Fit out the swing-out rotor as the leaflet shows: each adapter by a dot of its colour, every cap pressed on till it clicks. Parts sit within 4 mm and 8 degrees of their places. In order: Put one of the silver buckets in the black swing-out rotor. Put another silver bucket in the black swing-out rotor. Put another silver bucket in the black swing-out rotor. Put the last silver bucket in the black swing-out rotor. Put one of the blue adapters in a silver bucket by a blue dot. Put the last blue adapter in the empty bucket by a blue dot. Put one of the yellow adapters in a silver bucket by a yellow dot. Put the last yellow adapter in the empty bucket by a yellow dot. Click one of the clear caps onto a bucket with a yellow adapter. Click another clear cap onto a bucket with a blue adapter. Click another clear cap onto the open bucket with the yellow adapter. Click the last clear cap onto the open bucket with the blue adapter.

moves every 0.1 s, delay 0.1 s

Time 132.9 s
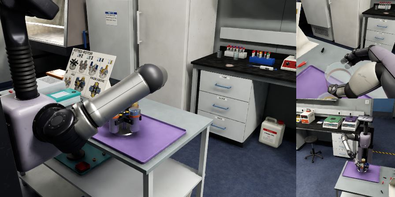C521 R485603544436564542555500584045t513511605i520568605m505568605r492536547e495547436

R454500483498526498500
R455503483498527498500t501513498m500492498
R455506483498527498500e433459517
R456509483498526498500e429467519
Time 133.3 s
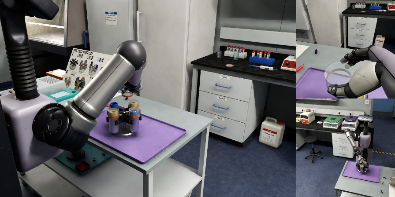C521 R472603540448566555573501568045t513511605i520569606m505568606r492536547e483535438

R460510484498524498500t501515498e431476519
R465511486498521498500t501517498i499493499m500492498e436483517
R476508490498514498500
R487505495499508499500
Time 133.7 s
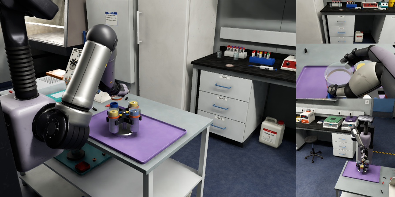C521 R459606535468568566590500544045t513511604i520568605m505568605r492536547e458525444

hold
hold
Rt501515498
hold
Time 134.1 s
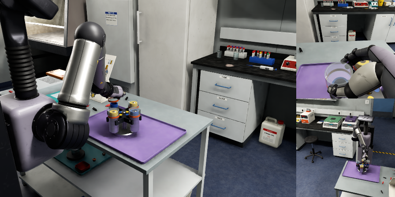C521 R457607534471568567592500539045t513511605i520568605m505568605r492536547e455524445

R499500500
R500505499499500501500
R500511499
R500515499
R500517499
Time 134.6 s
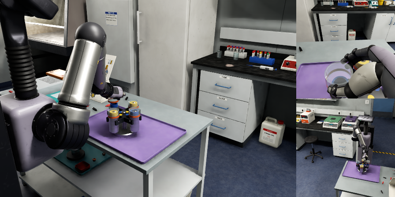C521 R457609534471569567592501539045t513511605i520568605m505568605r492536547e457526446

R500515499
R500513500
R500511500
R499509500
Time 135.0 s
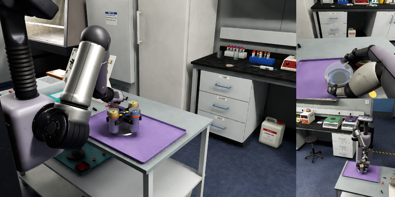C521 R457614534471569566592501539045t513511605i520568605m505568605r492536547e459528449

R499508500
R499508500
R499507500
R499506499
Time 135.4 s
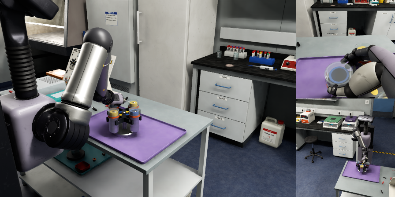C521 R457616534471569567592501539045t513511605i520568605m505568605r492536547e460529450

R499506499
R499504500
R499498500
R499493500t499517498m500491499
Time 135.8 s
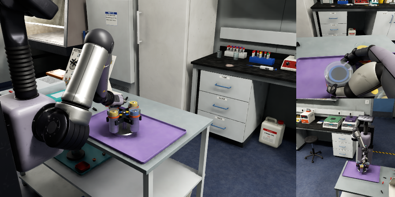C521 R457617534471568567592500539045t514511605i520568605m506568605r492536547e460530451

R499492500t499517497i499492499
Rm500491498
R499495500t501516498
Rt502515498i499494500
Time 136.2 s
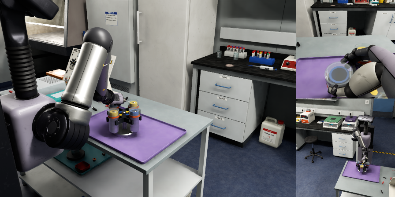C521 R457615534471569566592501540045t512511604i520568605m506568605r492536547e459529450

Rt502514498m500492498
Rm500493499
hold
Rt501516498m500492498
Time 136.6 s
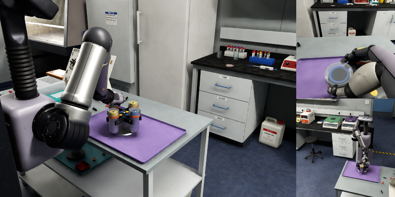C521 R457615534471569566592501540045t513511604i520568606m506568605r492536547e459529449

R499500499i499493499m500491498
R499503499
R499504499t501508499i500496499m500496499
Rt501500500i500501500m500500501
R500501500t500499500i500502500m500502500
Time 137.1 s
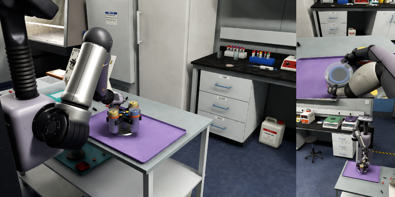C521 R457616534471569566592501539046t512510604i520568605m506568605r492536547e460529450

Rt500498500i500503500m500503500
Rt500497500i500504500m500504499
Rt500493500i500506500m500506500r500499502
R499500500t500495500i500504500r500499504
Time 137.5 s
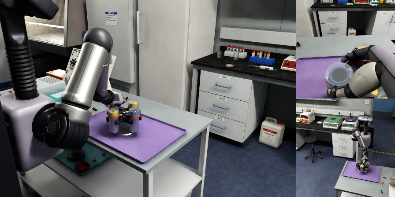C521 R457616534471569567592501539053t512507604i520573605m506572605r492536547e460529450

Rr500499504
Rr500499505
Rr500499504
R500492499r500499503
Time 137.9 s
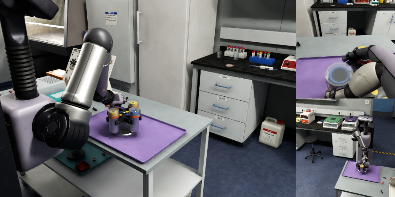C521 R457616534471569566592501539060t512503605i520576605m506576606r492535552e460529450

R500477497
R503460492t500492500i500509500m500508500r500500501
R506446484t500487499i500513499m500514500
R509441475
